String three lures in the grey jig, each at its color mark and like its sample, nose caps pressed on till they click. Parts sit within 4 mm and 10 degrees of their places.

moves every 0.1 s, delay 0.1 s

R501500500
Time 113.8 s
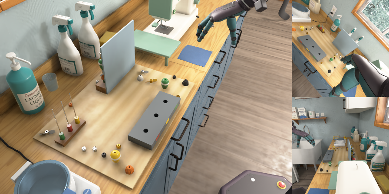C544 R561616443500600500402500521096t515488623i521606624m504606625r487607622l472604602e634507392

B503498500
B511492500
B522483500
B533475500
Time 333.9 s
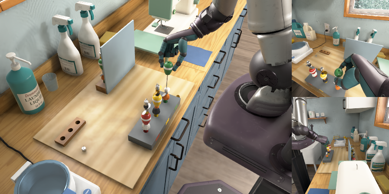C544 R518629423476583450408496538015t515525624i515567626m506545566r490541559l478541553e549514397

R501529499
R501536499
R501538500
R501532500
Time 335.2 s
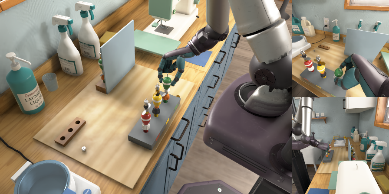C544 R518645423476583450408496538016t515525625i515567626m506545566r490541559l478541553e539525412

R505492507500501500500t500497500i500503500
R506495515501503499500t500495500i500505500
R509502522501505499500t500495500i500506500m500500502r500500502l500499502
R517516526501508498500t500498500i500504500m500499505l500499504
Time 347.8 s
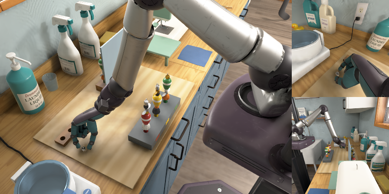C544 R448674373494587450401500513010t515529624i515566626m506543573r490540566l478539559e503547382

hold
hold
hold
Rt500505500i500494500
hold
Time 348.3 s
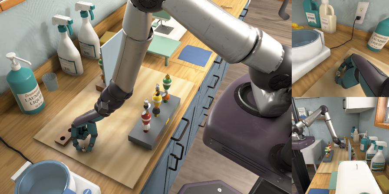C544 R448674372494587450401500513007t515531625i515563626m506543573r490540566l478539559e503548382

Rt500505500i501493500
Rt500505500i501493500m500500501
Rt500501499i500497499
Rt500505498i500494497m500500499r500500499l501500499
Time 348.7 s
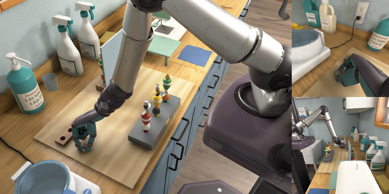C544 R448674372494587450401500513002t515533625i516559627m506543574r490540566l478539559e503548382

R502498500t500506498i501494497m500500497r500500497l501500497
R503493501t501508498
R506485504500501500500m500500497r500500497l501500497
R516475512500502500500t501506499m500500497r500500497e515478501
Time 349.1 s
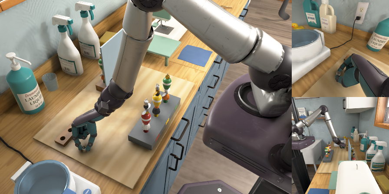C544 R449673373494587450401500513002t515534624i516558625m506543571r490540563l479539556e504547382

R527467522500504500500i501494499m500500497l500501498e522470504
R539463532500505500500
R547463538500506500500t501507498m500500497r500501498l500501499
R552464542500507500500
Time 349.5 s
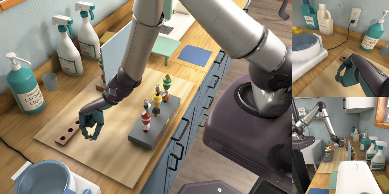C544 R460662382491587451402500519002t516534625i516558626m506544567r490541560l479540554e511537384

R554464543500507500500
R554463543500507500500e539467514
R553461543499507500500e542467511
R551458542499507500500
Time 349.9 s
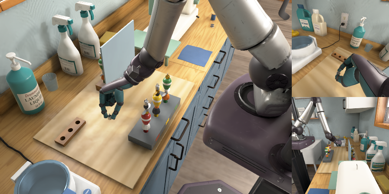C544 R473652394487587452403500525002t516534624i516558626m506544566r490541559l479540554e523526389

R549456542499507500500
R550455541500507500500
R551457541500508500500
R554462541500508500500
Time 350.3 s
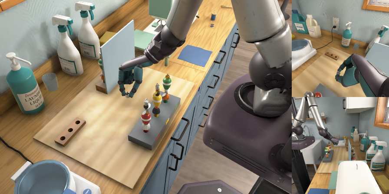C544 R488639407483587453406500533002t516534624i516558626m506544566r490541559l479540554e539517390

R557468541500508500500
R561476542500507499500
R562482540499507499500
R559487536499506499500
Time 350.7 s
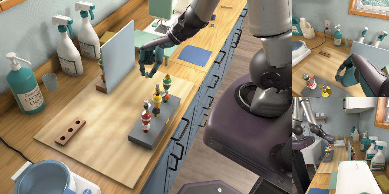C544 R505630420479587455409500541002t516534624i516558626m506544566r490541559l479540554e550512390

R553492530499506500500
R539497520500504500500
R525501510500503500500
R513502503
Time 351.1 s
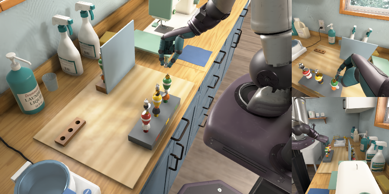C544 R519628427477587456411500546002t516534624i516558626m506544566r490541559l479540554e553511394

hold
hold
hold
R501500499
hold
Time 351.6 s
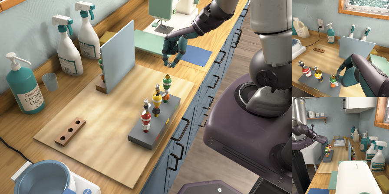C544 R520629427477587456411500546002t516534624i516558626m506544566r490541559l479540554e553512394

hold
hold
hold
R500500499
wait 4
R500501496
R500502492
R499504489
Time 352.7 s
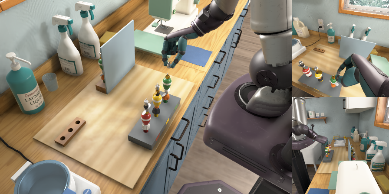C544 R519629426477587456411500546002t516534624i516558626m506544566r490541559l479540554e553512394

R499504488
R499505490
R500506494
R500505497
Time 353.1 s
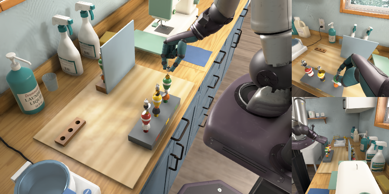C544 R519631423477587456411500546002t516534624i516558626m506544566r490541559l479540554e553512393

R501504499
R501503500
R501504500
R501505500
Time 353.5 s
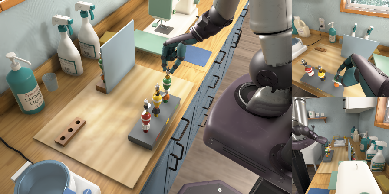C544 R519632423477587456411500546002t516534624i516558626m506544566r490541559l479540554e552512395

R501506500
hold
R501504500
hold
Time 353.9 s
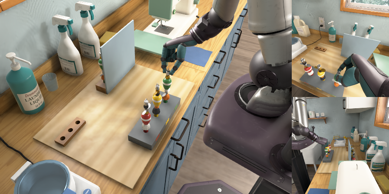C544 R519634423477587456411500546002t516534624i516558626m506544566r490541559l479540554e551513396

hold
hold
Rt500504499i500495498
Rt500501500i500498500
Rt500499500i500501500
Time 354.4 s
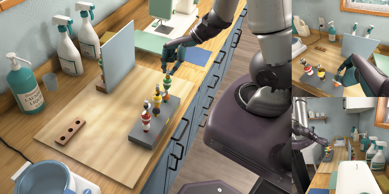C544 R519634423477587456411500546002t516534625i516559626m506544566r490541559l479540554e550513396

Rt500497500i500503500
Rt500495500i500505500
Rt499493499i499509499m500500502r500500502l500500502
Rt499496500i499506500m500501504r500500503l500499504
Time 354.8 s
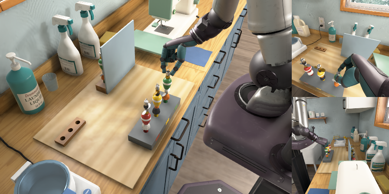C544 R519634423477587456411500546008t516530625i516562626m506544566r490541559l479540554e550513396

Rr500500504
R501499499500500499500i499500500m500501503l501499503
R500496499503500492500t500501500i500499499m500500502r500500502
R498493498505499485500m500500502r500500502l500500502
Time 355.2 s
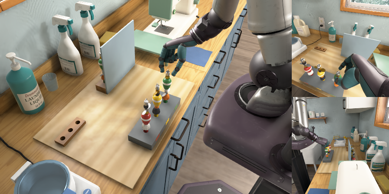C544 R519634423477587456411500546014t515527625i515567626m506544571r490541564l479539558e551513395

R496490498508499479500i500499500m500500502l500500501
R495489499509498476500m500500502
R491491502509497475500r500499501
R487495504510496475500m500500501
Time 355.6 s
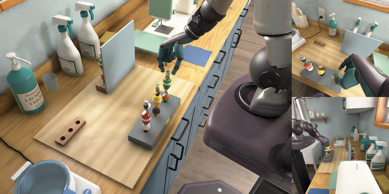C544 R518632422497592461412516545013t515527625i515567626m506544573r490541565l479539560e558508383

R484498506510495476500
R483501505510495476500
R485504503509494476500e467508481
R489506501508493476500e459512478
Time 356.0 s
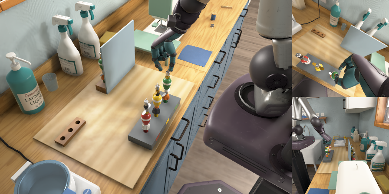C544 R515632424523593471416534543013t515527625i515566626m506544574r490540566l479539560e554509378

R494507500506494482500e463512480
R498506500e473510486
R500506500
R501506500
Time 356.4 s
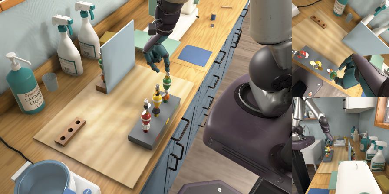C544 R513634424541588478421547541013t515527625i515566626m506544574r490540566l479539560e544512373

R502505500
R502504500
hold
Rt500504499
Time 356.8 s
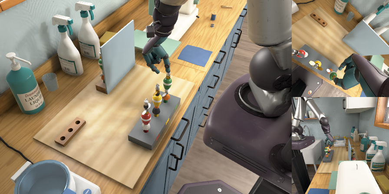C544 R513635425542588478422547541017t515523625i515566626m506544574r490540566l479539560e543513373

Rt501505499
Rt501507499
hold
Rt501508499
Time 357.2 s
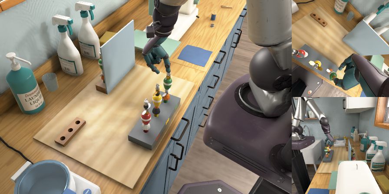C544 R513635425542588478422547541016t514524625i515566626m506544574r490540566l479539560e543513373

Rt501508499
Rt501509499
hold
hold
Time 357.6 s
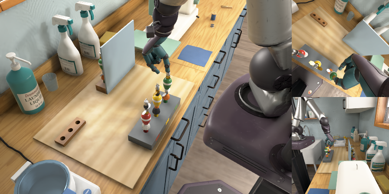C544 R513635425542588478422547541014t515526625i515566626m506544574r490540566l479539560e543513373

R502503500t502508499
Rt502508498
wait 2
Rt501508498
R502503499t501504499i500504500
R502498499t501496499i500510500
R502492499t501494500e505498494
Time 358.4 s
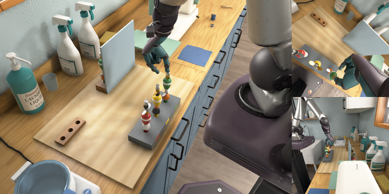C544 R513635425542588478422547541019t516525624i515573626m506544574r490540566l479539560e542513373

R502487500t501494500e507497491
R503483502t500494501e507497489
R506477509e506498489
R511471517t499497500e504499489
